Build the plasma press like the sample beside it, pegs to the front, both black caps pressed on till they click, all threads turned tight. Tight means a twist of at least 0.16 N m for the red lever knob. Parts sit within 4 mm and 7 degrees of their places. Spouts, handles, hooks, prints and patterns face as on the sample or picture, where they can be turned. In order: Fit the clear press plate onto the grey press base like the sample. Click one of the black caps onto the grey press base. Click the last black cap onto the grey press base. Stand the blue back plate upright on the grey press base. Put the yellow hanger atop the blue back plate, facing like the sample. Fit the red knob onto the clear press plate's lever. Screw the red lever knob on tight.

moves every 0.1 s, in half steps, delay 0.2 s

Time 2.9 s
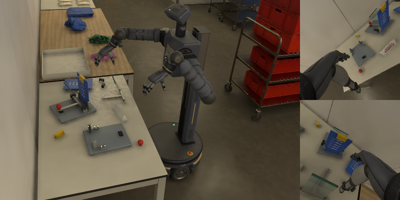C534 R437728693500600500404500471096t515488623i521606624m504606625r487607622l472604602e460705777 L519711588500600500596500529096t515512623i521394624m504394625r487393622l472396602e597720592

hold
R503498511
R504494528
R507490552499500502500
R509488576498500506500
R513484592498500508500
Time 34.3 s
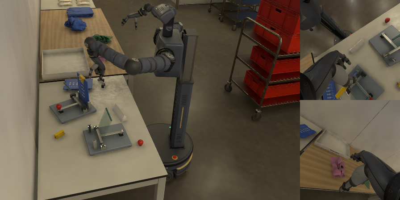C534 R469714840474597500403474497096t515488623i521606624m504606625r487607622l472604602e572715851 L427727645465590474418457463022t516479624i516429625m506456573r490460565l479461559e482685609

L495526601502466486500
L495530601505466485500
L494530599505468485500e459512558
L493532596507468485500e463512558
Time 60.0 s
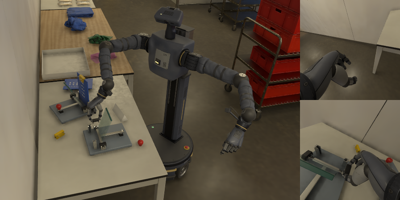C534 R433771592512595472407501464018t515524624i516570625m506545562r490542556l478542551e440699691 L611758527471595513538499592030t515484624i515423626m507456574r490460566l478461560e648709620

Rt506538484r500501500
R499500502
hold
hold
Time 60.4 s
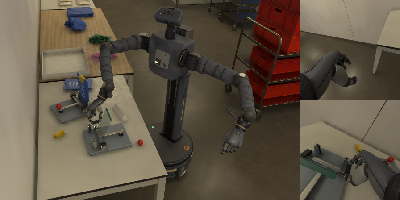C534 R433772592511595471407500464018t516524624i516570625m506545562r490543556l478542551e440700691 L611758527471595513538499592030t515484624i515423626m507456574r490460566l478461560e648709620

hold
R499508502497500501500
R499516504
R499520504497498501500
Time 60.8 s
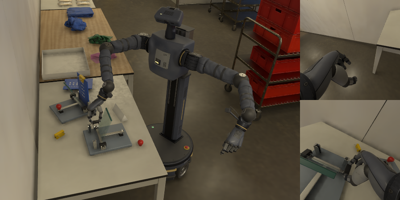C534 R433773592511595471407499464018t517524624i516570625m506545562r490543556l478542551e440700691 L611758527471595513538499592030t515484624i515423626m507456574r490460566l478461560e648709620

R499520502
R500520500
R500518500t503538484
R500510500
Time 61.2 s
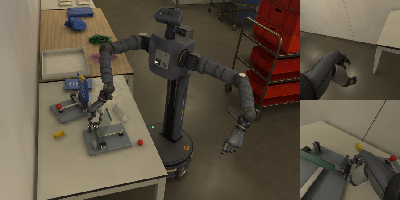C534 R433778592510595470407498463018t517524624i516570625m506545562r490543556l478542551e439703691 L611758527471595513538499592030t515484624i515423626m507456574r490460566l478461560e648709620

hold
hold
R500516500500498500500
R500524500500496500500
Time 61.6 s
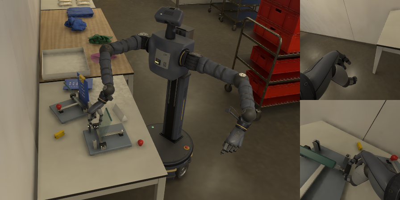C534 R433778592510595469407498463018t517524624i516570625m506545562r490543556l478542551e439704691 L611758527471595513538499592030t515484624i515423626m507456574r490460566l478461560e648709620

R499532502502494501500
R497538501503494499500
R500542500
R500542500
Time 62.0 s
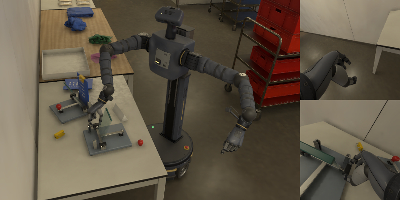C534 R433779592511594468409497460019t519523624i516569625m506545562r490543556l478542551e439705691 L612758527471595513538499592030t515484624i515423626m507456574r490460566l478461560e648709620

R500542500
hold
R500530500504502499500
R502520501504504499500
R502512501504504499500
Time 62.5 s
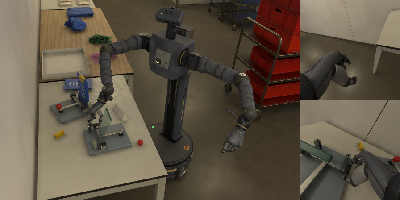C534 R433779592511594468409497459019t519523624i516569624m506545562r490543556l478542551e439706692 L612758527471595513538499592030t515484624i515423626m507456574r490460566l478461560e648709620

R502504501504504499500
R502504501502504501500
hold
hold
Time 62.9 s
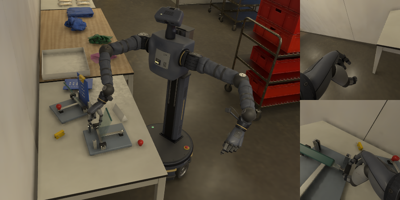C534 R433779592511595469408498462019t518523624i516569625m506545562r490543556l478542551e439705691 L611758527471595513538499592030t515484624i515423626m507456574r490460566l478461560e648709620

hold
R501500503
R501494503
R500494500
hold
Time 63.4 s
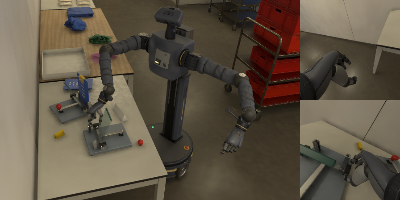C534 R433779592510595469407498463019t517523624i516569625m506545562r490543556l478542551e439705691 L611758527471595513538499592030t515484624i515423626m507456574r490460566l478461560e648709620

hold
hold
R501496503t503531490i504471489
R501498503t501511498i501490498
R502498501500498500500t500499500i499501500
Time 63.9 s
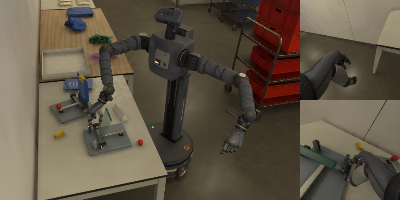C534 R433779592510595470407498463019t517523624i517569625m506545562r490543556l478542551e439705691 L611758526471595513538499592030t515484624i515423626m507456574r490460566l478461560e648709620

Rt498498500i497502500
R503498499t499497500i499502500 L502500501
R500494500t499496500i499503500
R499486502t499495500i499506500m500499505r500500503l501499504
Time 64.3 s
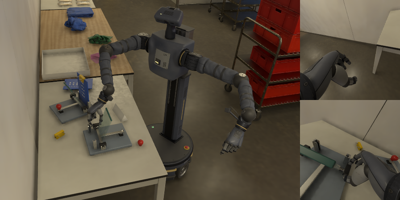C534 R433778592510595470407498462023t518520624i517572625m506545562r490543556l478542551e439705691 L611758527471595513538499592030t515484624i515423626m507456574r490460566l478461560e648709620

R498474508500502500500t498497500i498506500m500499506r500499504l500499503 L498500499
R502456515i499502500m500500507r500498507l501498506
R505442525t499500500m500500506r500499504l500499503
R517436545m500500505r500501503l500500503e475448540
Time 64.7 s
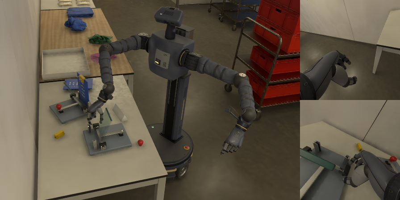C534 R433774593510595470407498463030t516516624i515578625m506544568r490542560l478541554e438701693 L611758526471595513538499592030t515484624i515423626m507456574r490460566l478461560e648709620

R533436563r500500502l500500502e474438548
R542438574m500500502l501499502e475442553
R547444578l501500501e479448552
R546448580r500499501l501500501e481456553
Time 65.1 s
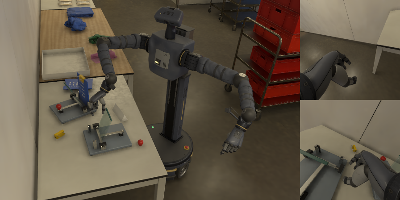C534 R438760604510595469407497463030t516516624i515577625m506544573r490541564l478540558e432689703 L611758527471595513538499592030t515484624i515423626m507456574r490460566l478461560e648709620

R546448580e486456552
R546446580r500500501e490456551
R546448580r500500501e493460548
R544452573e497462543
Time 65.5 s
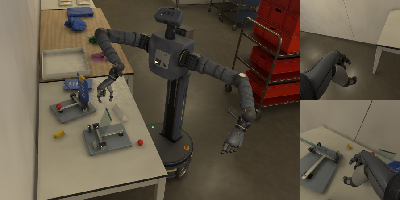C534 R448748621510595469407497463030t516516624i515577625m506544574r490540565l479539559e429679714 L611758527471595513538499592030t515484624i515423626m507456574r490460566l478461560e648709620

R538458565
R529470549
R521478534
R511490518
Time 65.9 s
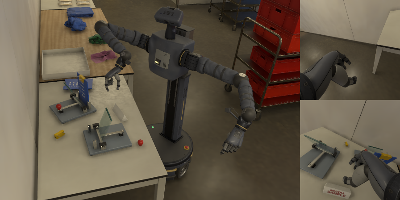C534 R457738636509595469407497463030t516516624i515577625m506544574r490540566l479539559e428673723 L611758527471595513538499592030t515484624i515423626m507456574r490460566l478461560e648709620

hold
R500500500
hold
hold
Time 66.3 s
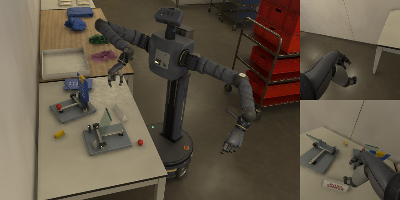C534 R459736639510595470407498463030t516516624i515577625m506544574r490540566l479539559e428672724 L611758527471595513538499592030t515484624i515423626m507456574r490460566l478461560e648709620

B504500500
B516500501
B532500501
L494504494 B545500500
B550500500
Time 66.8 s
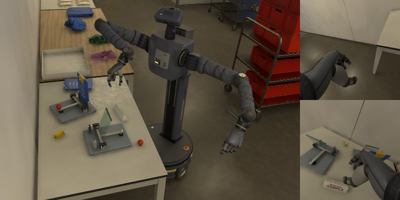C534 R457735637510595469407497463030t516516624i515577625m506544574r490540566l479539559e424672719 L609758524471595512538500592030t515484624i515423626m507456574r490460566l478461560e643709615

B547500500
B536500501
B520500501
hold
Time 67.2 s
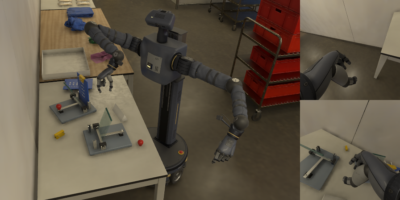C534 R442737619510595470407498463030t516516624i515577625m506544574r490540566l479539559e411672704 L594759507471595513538498592030t515484624i515423626m507456574r490460566l478461560e630709601

hold
hold
hold
hold
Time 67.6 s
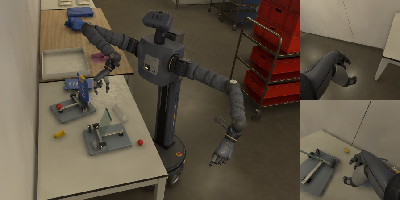C534 R441736618510595470407498462030t516516624i515577625m506544574r490540566l479539559e410672703 L594758506471595513538499593030t515484624i515423626m507456574r490460566l478461560e630709600

hold
hold
hold
Ri500502500
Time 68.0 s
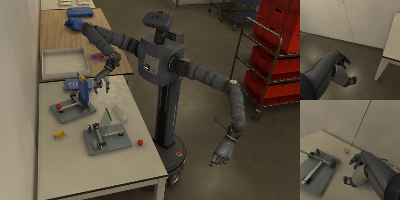C534 R441736618510595470407498462030t516516624i515577625m506544574r490540566l479539559e410672703 L593758506471595513538499593030t515484624i515423626m507456574r490460566l478461560e630709600

Rt499494501i501509501m499501511
Rt499484501i504519501m498514535
Rt500477499i506520499m499537546
Rt500479498i506517498m501557535
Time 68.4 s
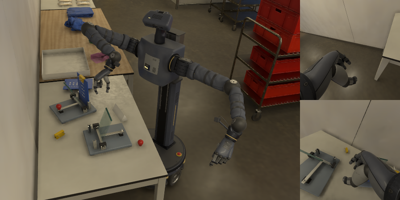C534 R441736618510595470407498462037t515512625i516584626m506544582r490540566l479539559e410672703 L593758506471595513538499593030t515484624i515423626m507456574r490460566l478461560e630709600

Ri505510498m502545515
Rm501526502
hold
Rm500504499
